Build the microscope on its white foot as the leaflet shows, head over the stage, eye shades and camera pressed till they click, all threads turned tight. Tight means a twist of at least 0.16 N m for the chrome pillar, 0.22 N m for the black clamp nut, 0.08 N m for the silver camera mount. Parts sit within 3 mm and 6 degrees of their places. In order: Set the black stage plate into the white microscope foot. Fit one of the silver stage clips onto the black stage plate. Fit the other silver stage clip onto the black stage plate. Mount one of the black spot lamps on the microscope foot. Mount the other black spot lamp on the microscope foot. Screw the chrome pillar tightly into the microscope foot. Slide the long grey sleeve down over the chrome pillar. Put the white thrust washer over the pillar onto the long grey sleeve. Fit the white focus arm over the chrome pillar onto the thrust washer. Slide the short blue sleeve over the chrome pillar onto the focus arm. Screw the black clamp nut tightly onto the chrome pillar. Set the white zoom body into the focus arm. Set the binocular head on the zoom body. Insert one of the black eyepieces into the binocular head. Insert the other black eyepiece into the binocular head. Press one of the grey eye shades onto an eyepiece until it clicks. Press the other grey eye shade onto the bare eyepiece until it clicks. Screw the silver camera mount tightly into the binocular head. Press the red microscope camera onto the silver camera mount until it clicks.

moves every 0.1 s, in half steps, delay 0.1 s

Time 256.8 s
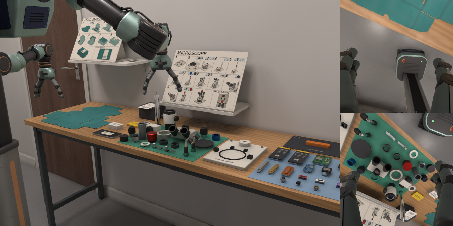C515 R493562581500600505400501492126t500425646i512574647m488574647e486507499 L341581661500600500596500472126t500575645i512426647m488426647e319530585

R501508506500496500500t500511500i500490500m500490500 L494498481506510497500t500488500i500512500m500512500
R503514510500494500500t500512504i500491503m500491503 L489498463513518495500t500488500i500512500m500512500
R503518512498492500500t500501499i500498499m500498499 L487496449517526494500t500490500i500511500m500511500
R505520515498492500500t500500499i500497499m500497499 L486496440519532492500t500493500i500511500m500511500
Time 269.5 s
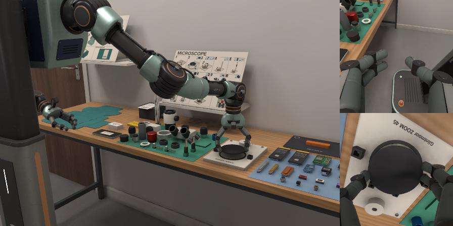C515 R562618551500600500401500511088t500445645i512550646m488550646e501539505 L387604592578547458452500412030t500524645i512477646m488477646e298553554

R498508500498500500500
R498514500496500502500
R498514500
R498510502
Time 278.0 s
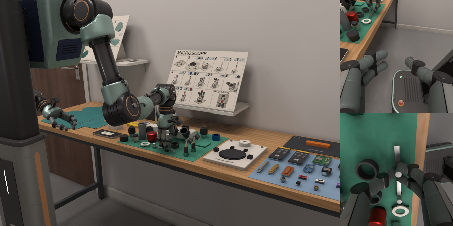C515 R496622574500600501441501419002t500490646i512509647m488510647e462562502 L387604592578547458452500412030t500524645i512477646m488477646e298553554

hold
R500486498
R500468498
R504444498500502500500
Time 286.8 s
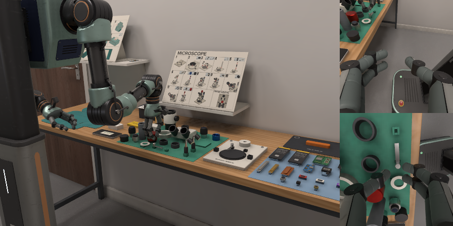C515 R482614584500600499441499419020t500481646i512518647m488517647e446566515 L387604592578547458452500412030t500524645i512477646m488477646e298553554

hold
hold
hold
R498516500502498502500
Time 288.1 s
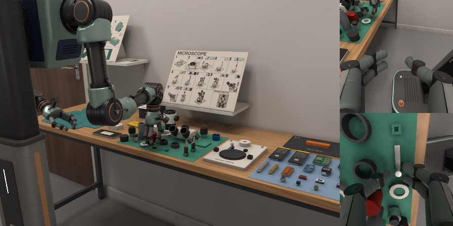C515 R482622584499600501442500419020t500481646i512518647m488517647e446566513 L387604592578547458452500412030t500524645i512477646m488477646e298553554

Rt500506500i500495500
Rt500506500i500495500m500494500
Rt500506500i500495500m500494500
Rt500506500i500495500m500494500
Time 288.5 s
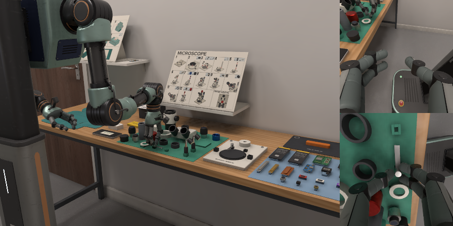C515 R482622584499600501442500419006t500489646i512512647m488511647e446566513 L387604592578547458452500412030t500524645i512477646m488477646e298553554

Rt500502499i500499499m500498499
Rt500504498i500497499m500497498
Rt500505497i500496498m500496498
Rt500506497m500495498
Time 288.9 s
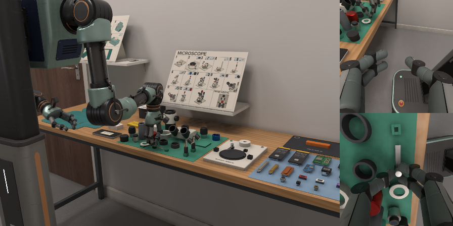C515 R482622584499600501442500419003t500490646i512511647m488509647e446566513 L387604592578547458452500412030t500524645i512477646m488477646e298553554

hold
Rt500505498
hold
hold
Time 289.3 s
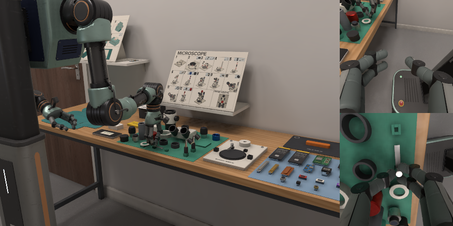C515 R482622584499600501442500419002t500491645i512511647m488508647e446566513 L387604592578547458452500412030t500524645i512477646m488477646e298553554

R500484498
R502468498
R509456495500504500500
R519450494500510500500
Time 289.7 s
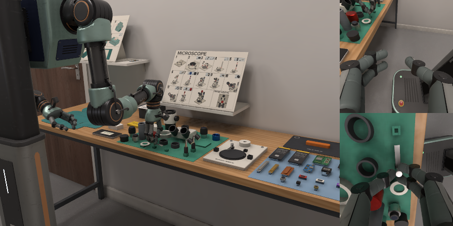C515 R482618584499600501442500419002t500491645i512511647m488508647e447566513 L387604592578547458452500412030t500524645i512477646m488477646e298553554

R537448489500518500500
R554450485500526502500
R568456482500534502500
R574464481498536500500
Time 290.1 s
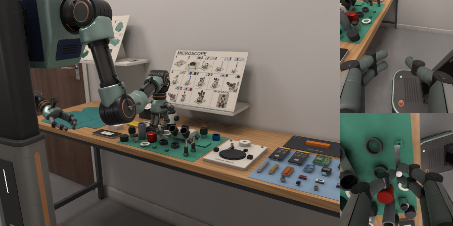C515 R491608582499600501430500429002t500491645i512511647m488508647e458565510 L387604592578547458452500412030t500524645i512477646m488477646e298553554

R574468481498538500500
R572470481498538502500
R574472481500538502500i500495498m500497499
R576476479500538500500
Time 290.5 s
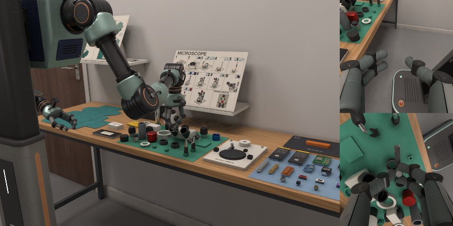C515 R507601578498600500413498451002t500491645i512511647m488508647e477557505 L387604592578547458452500412030t500524645i512477646m488477646e298553554

R574480479500538500500
R574484481498538500500t500504499m500498499
R574490481498538500500t500503499
R572494481500536500500
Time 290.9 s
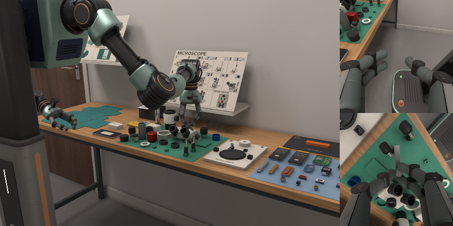C515 R523598574498600500403498477002t500491646i512511647m488508647e491547502 L387604592578547458452500412030t500524645i512477646m488477646e298553554

R574500481500538500500
R574504481500538500500
R572508481500536500500
R574512481498536500500
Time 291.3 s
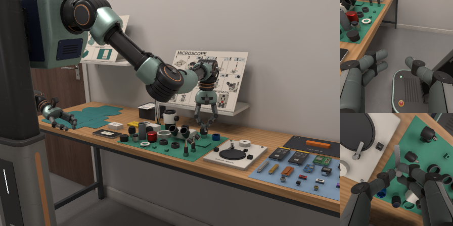C515 R540598570497600500400497504002t500491646i512511647m488508647e498541502 L387604592578547458452500412030t500524645i512477646m488477646e298553554

R572518481498536500500
R574520481500538500500
R572522481500538500500
R572526481500538500500t500505498
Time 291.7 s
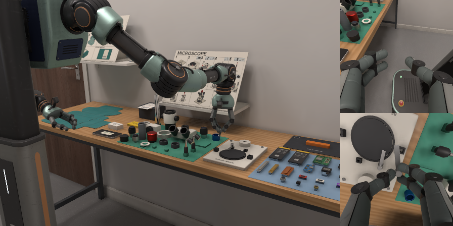C515 R556603566496600501405496531002t500491646i512511647m488508647e501539508 L387604592578547458452500412030t500524645i512477646m488477646e298553554

R570528483500536500500
R566526482498534500500
R551520487498526498500
R535512489498518498500
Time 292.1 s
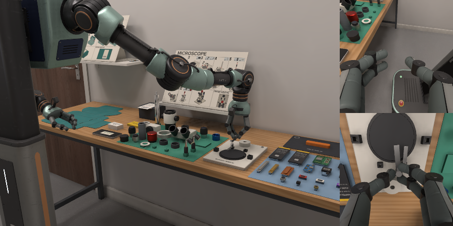C515 R570609562495600501417495555002t500491646i512511647m488508647e505536521 L387604592578547458452500412030t500524645i512477646m488477646e298553554

R517504494t500504498
hold
R498498500500500498500
hold
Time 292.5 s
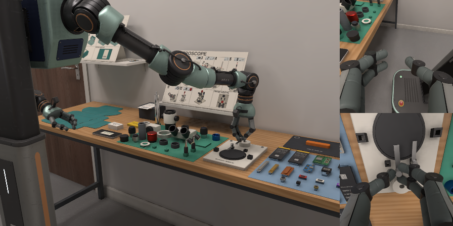C515 R574610561495600501420496559002t500491645i512511647m488508647e507533527 L387604592578547458452500412030t500524645i512477646m488477646e298553554

Rt500504499 B500499500
B499493500
B498485500
B498483500
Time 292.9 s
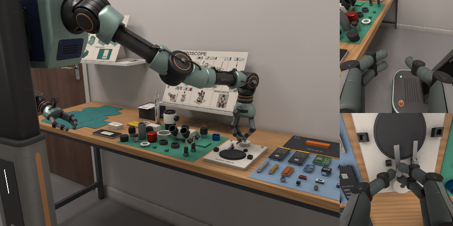C515 R575610561496600501420496559002t500491646i512511647m488508647e508533526 L388604592578547458452500412030t500524645i512477646m488477646e299553554

B498489500
hold
hold
R487488505
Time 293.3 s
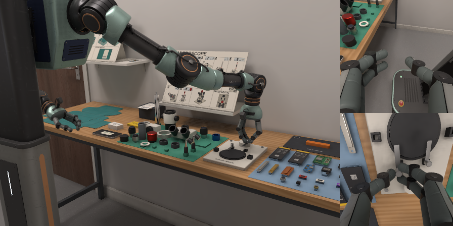C515 R579611557495600501420495559002t500491646i512511647m488508647e511533523 L393604588577547458452500412030t500524645i512477646m488477646e303553551

hold
hold
hold
hold
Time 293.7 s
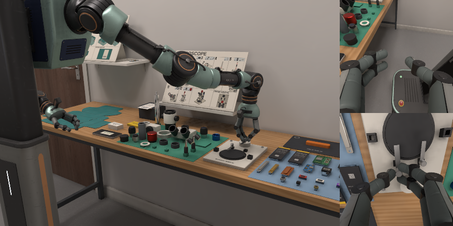C515 R578610558496600501420496559002t500491646i512511647m488508647e511534523 L391604589578547458452500412030t500524645i512477646m488477646e303553551

hold
hold
R496508502
R498518502
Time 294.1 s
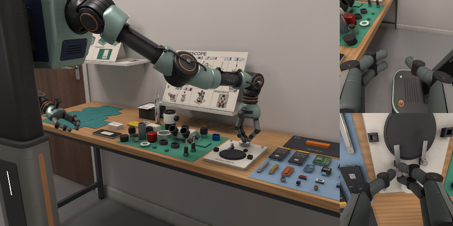C515 R578610558496600501420496559002t500491646i512511647m488508647e511533523 L391604589578547458452500412030t500524645i512477646m488477646e303553551

R498514502
hold
R498498498
hold
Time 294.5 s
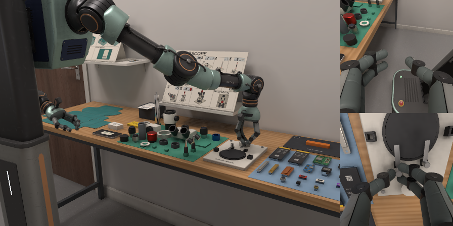C515 R578613558496600501420496559002t500491646i512511647m488508647e511533525 L391604589578547458452500412030t500524645i512477646m488477646e303553551

hold
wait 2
R496496500
R494496499
hold
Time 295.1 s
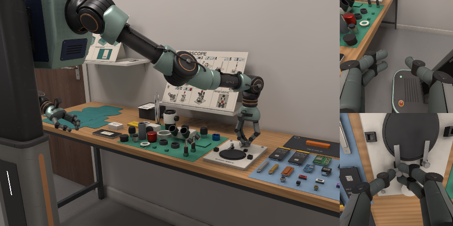C515 R578613558496600501420496559002t500491646i512511647m488508647e511533525 L391604589578547458452500412030t500524645i512477646m488477646e303553551

hold
hold
R500508498500502500500
R502518498498502498500
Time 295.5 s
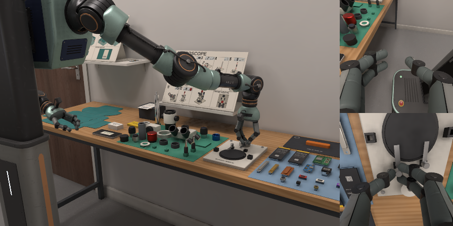C515 R578613558496600501420496559002t500491646i512511647m488508647e511534524 L391604589578547458452500412030t500524645i512477646m488477646e303553551

R500518498498502498500
R498514500
R498512498
R498512498
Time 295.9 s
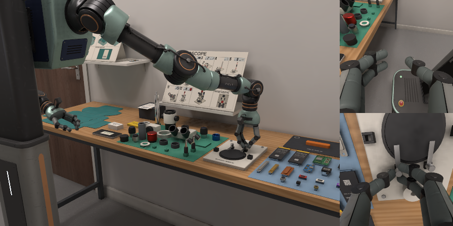C515 R578617558497600500420497561002t500491646i512511647m488508647e511533528 L391604589578547458452500412030t500524645i512477646m488477646e303553551

R498508500
hold
hold
Rt500503499i500497499m500499500
Rt500501500i500499500
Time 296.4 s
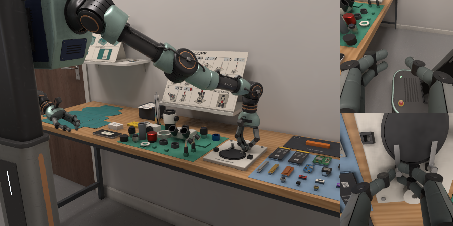C515 R578619558497600500420497561002t500491646i512511647m488508647e511532530 L391604589578547458452500412030t500524645i512477646m488477646e303553551

Rt500499500i500501500m500501500
Rt500498500i500502500m500502500
Rt500496500i500504500m500504500
Rt500495500i500505500m500505500
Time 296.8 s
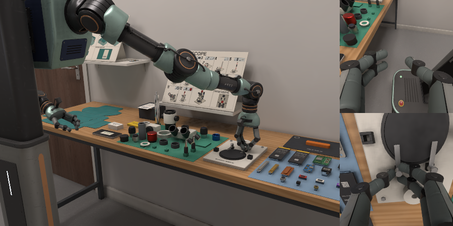C515 R578619558497600500420497561004t500489646i512512647m488508647e511532530 L391604589578547458452500412030t500524645i512477646m488477646e303553551

Rt500494500i500507500m500508500
Ri500504500m500505500
Rt500498499i500501500
Ri500498500
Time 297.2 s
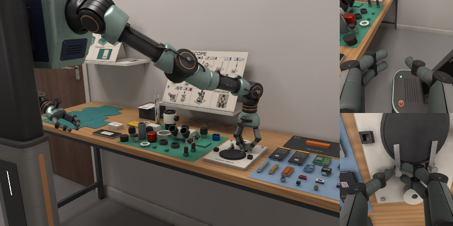C515 R578619558497600500420497561016t500484646i512518647m488515647e511532530 L391604589578547458452500412030t500524645i512477646m488477646e303553551

hold
hold
R494480499t500495500i500504500m500505500
R488464501500496500500
R474462504500488500500
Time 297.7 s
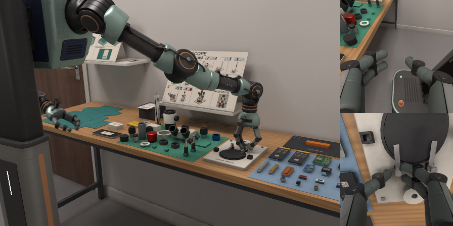C515 R578618558497600500421497561017t500482645i512517647m488516647e511533529 L391604589578547458452500412030t500524645i512477646m488477646e303553551

R457468506502482500500
R439476512502476498500
R428478515502470498500
R416476520502464500500
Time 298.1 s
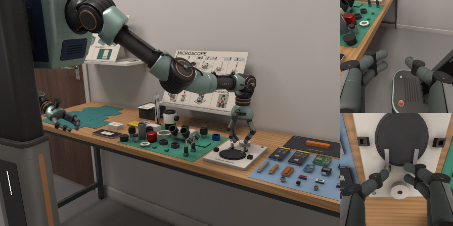C515 R570612560497600500414498550025t500478645i512520647m488521647e507539515 L391604589578547458452500412030t500524645i512477646m488477646e303553551

R408474521502460500500
R404474521502458500500
R400474521502456500500
R399474523504456500500
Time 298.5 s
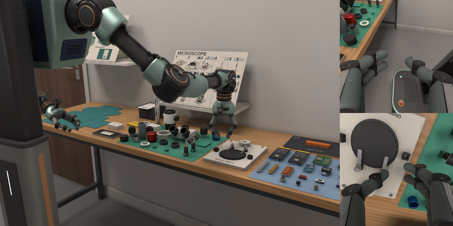C515 R552607564498600501403498525025t500478645i512521647m488521647e502542503 L391604589578547458452500412030t500524645i512477646m488477646e303553551

R401478523504458500500
R412492520502462502500
R426506517502468502500
R453522512502480500500
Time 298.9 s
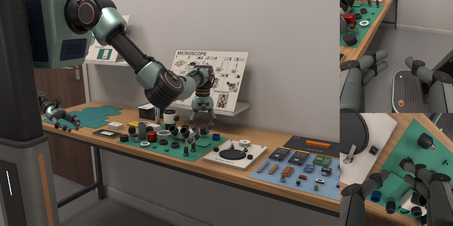C515 R531604568498600502400498494025t500478645i512521647m488521647e496546497 L391604589578547458452500412030t500524645i512477646m488477646e303553551

R475532506500490500500
R492522501
hold
R500498500
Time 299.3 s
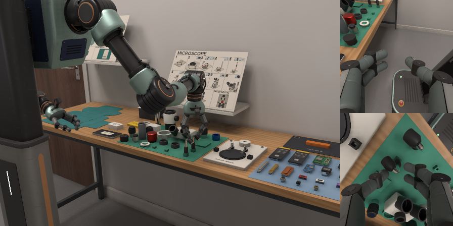C515 R525609570497600502401498484025t500478645i512521647m488521647e491551498 L391604589578547458452500412030t500524645i512477646m488477646e303553551

hold
hold
R498520498504502500500
R500542498506502501500
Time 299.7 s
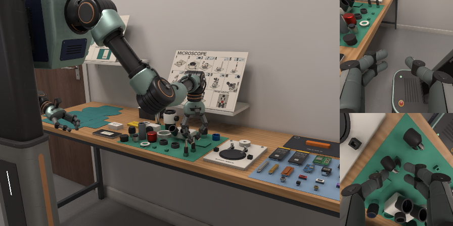C515 R525609570497600502401498484025t500478645i512521647m488521647e491551498 L391604589578547458452500412030t500524645i512477646m488477646e303553551

R498552496504502500500
R498544498502502500500
R498526500
R498508500
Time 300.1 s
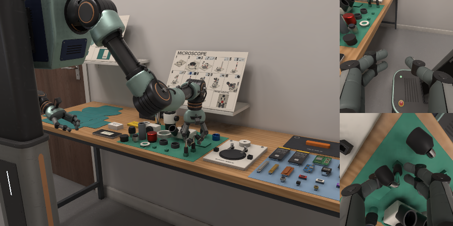C515 R525618570497600505401498486025t500478645i512521647m488521647e487553499 L391604589578547458452500412030t500524645i512477646m488477646e303553551

hold
hold
Rt500504500i500495500m500495500
Rt500505500
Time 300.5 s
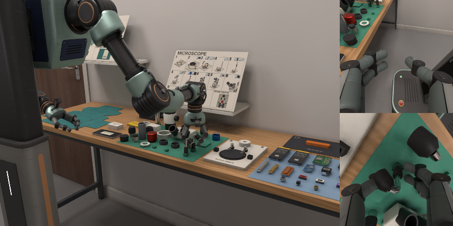C515 R525620570497600505401498486025t500478645i512520647m488521647e487553499 L391604589578547458452500412030t500524645i512477646m488477646e303553551

Ri500494500m500495500
Rt500505500i500494500m500494500
Rt500505500i500494500m500495500
Ri500494500m500494500
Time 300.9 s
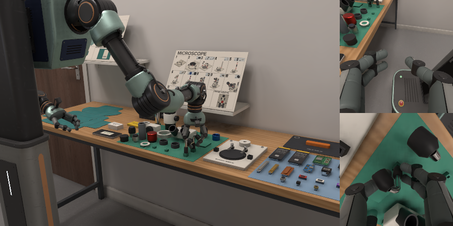C515 R525620570497600505401498486013t500484645i512514647m488514647e487553499 L391604589578547458452500412030t500524645i512477646m488477646e303553551

Rt500505500i500494500m500494500
Rt500502499i500498499m500498499
Rt500505498i500496498m500496498
Rt500508496i500494497m500494497
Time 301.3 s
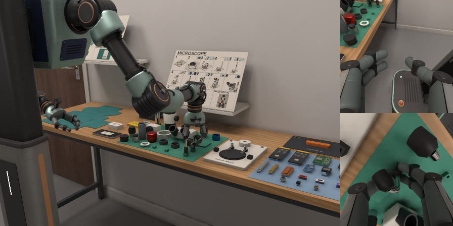C515 R525620570497600505401498486009t500486646i512511648m488512647e487553499 L391604589578547458452500412030t500524645i512477646m488477646e303553551

Rt500509496i500493497
Rt500509496i500493497m500493497
hold
Ri500493497
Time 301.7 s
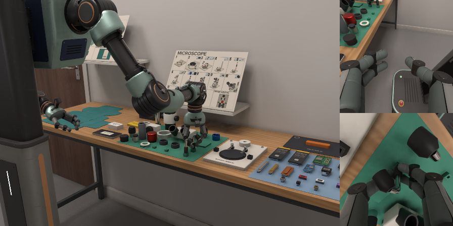C515 R525620570497600505401498486007t500487645i512511647m488511647e487553499 L391604589578547458452500412030t500524645i512477646m488477646e303553551

Rt500508497
R500496500
R500486500
R500476498
R502474496
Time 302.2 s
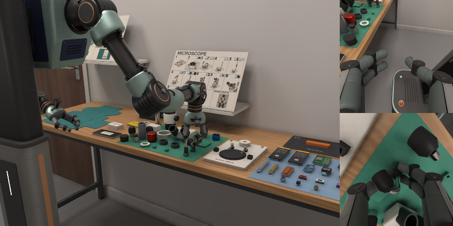C515 R525619570497600505401498486007t500487645i512511647m488511647e487553499 L391604589578547458452500412030t500524645i512477646m488477646e303553551

R506476497
R515478493
R527476491498500498500
R546474482
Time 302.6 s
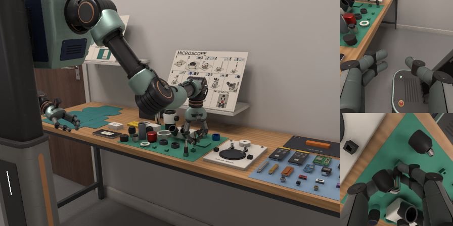C515 R527614569497600505401498486007t500487645i512510647m488511647e490551497 L391604589578547458452500412030t500524645i512477646m488477646e303553551

R561472476496498496500
R569474474
R565478476498500496500
R550486481
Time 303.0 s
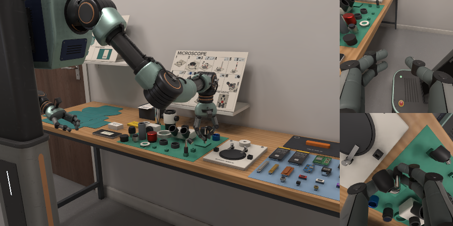C515 R539609565499600503401500485007t500487645i512510647m488511647e498544496 L391604589578547458452500412030t500524645i512477646m488477646e303553551

R533494487498500498500
R519502492498500498500
R509508495498500498500
R502506498
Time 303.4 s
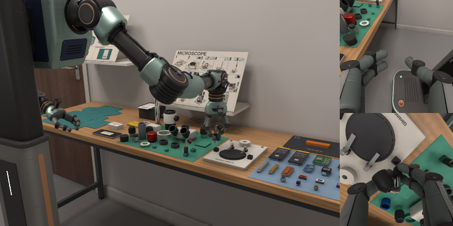C515 R547608562501600502401501485007t500487645i512510647m488511647e501541496 L391604589578547458452500412030t500524645i512477646m488477646e303553551

hold
hold
hold
R498510500
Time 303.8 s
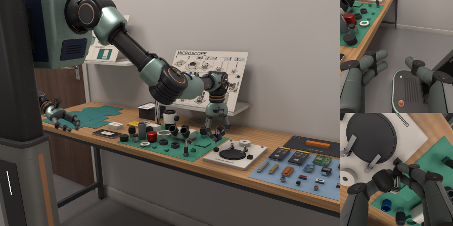C515 R548609562501600501401501485007t500487645i512510647m488511647e501542497 L391604589578547458452500412030t500524645i512477646m488477646e303553551

R498522498498502500500
R498524500
R496520500
R496518500
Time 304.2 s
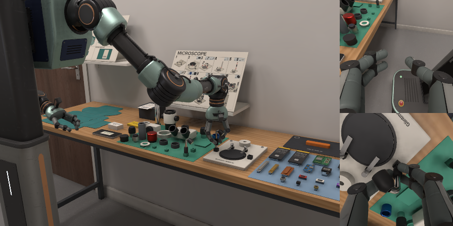C515 R548613562501600500401501486007t500487645i512510647m488511647e499544499 L391604589578547458452500412030t500524645i512477646m488477646e303553551

R494520499
R496512500
hold
hold
